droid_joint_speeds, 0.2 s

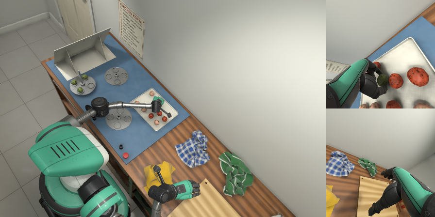R joints 107 98 -49 134 -101 98 -127, 378 -387 304, 21 -11 -97, 88 -41 24, 96, tips 15 -12 123, 21 106 124, 4 106 125, -13 107 122, -28 104 102. L joints 87 14 -72 62 33 -90 57, 686 127 40, -8 23 -97, -94 -34 0, 18, tips 15 -23 124, 15 -69 125, 6 -44 69, -9 -40 62, -21 -40 56. Torso joints 205. Base. Camera 67 -382 1354, 42 31 -85, 74 -66 13

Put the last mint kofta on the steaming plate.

[0.00, 0.00, 0.00, 0.00, 0.00, 0.00, 0.00, 0.00, 0.000, 0.000, 0.000, 0.000, 0.000, 0.000, 0.000, 0.000, 0.000, 0.000, 0.000, 0.000, 0.000, 0.000, 0.000, 0.08, 0.18, 0.10, 0.24, 0.07, -0.14, -0.12, 0.97, 0.000, 0.000, 0.000, 0.000, 0.000, 0.000, 0.000, 0.000, -0.009, 0.000, 0.001, -0.006, -0.001, -0.001, -0.006, 0.000, 0.000, 0.000, 0.00]
